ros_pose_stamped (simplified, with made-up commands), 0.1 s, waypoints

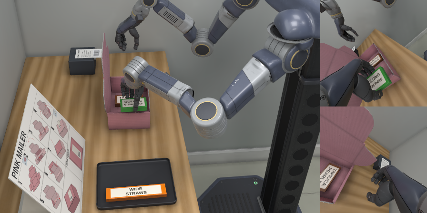R 518 -323 173, -15 0 -99, 96 -24 -14, 33, tips 15 23 124, 21 71 125, 4 70 125, -12 71 121, -27 74 109. L 514 -9 124, 11 1 -99, 3 100 1, 52, tips 16 -11 125, 21 -78 126, 4 -78 126, -12 -77 121, -27 -74 109. Base. Camera 558 1268 1080, -8 -79 -61, -99 10 1
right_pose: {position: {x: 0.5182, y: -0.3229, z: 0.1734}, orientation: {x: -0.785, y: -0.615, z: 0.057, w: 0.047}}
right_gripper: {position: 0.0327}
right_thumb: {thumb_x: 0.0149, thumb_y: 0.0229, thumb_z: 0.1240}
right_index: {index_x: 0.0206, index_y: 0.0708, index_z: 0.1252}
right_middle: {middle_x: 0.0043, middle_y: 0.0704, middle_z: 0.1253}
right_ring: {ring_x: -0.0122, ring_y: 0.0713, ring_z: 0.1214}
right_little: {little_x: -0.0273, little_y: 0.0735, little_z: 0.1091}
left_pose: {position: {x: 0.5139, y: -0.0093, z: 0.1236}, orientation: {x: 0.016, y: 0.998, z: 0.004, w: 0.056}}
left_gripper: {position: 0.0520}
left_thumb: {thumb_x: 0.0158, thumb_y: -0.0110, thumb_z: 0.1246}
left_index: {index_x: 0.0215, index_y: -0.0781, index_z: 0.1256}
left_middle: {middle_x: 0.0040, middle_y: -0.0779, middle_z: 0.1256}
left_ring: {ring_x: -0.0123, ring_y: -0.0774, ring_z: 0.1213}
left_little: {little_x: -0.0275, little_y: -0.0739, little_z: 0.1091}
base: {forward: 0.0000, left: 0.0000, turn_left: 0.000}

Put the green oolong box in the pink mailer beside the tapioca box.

right_pose: {position: {x: 0.5179, y: -0.3246, z: 0.1736}, orientation: {x: -0.784, y: -0.616, z: 0.059, w: 0.048}}
right_gripper: {position: 0.0326}
right_thumb: {thumb_x: 0.0150, thumb_y: 0.0229, thumb_z: 0.1241}
right_little: {little_x: -0.0273, little_y: 0.0740, little_z: 0.1091}
left_pose: {position: {x: 0.5288, y: -0.0865, z: 0.1206}, orientation: {x: 0.020, y: 0.998, z: 0.002, w: 0.060}}
left_gripper: {position: 0.0382}
left_thumb: {thumb_x: 0.0162, thumb_y: -0.0323, thumb_z: 0.1216}
left_index: {index_x: 0.0211, index_y: -0.0651, index_z: 0.1236}
left_middle: {middle_x: 0.0041, middle_y: -0.0710, middle_z: 0.1243}
left_ring: {ring_x: -0.0124, ring_y: -0.0748, ring_z: 0.1211}
left_little: {little_x: -0.0275, little_y: -0.0737, little_z: 0.1091}
base: {forward: -0.0004, left: 0.0000, turn_left: 0.000}
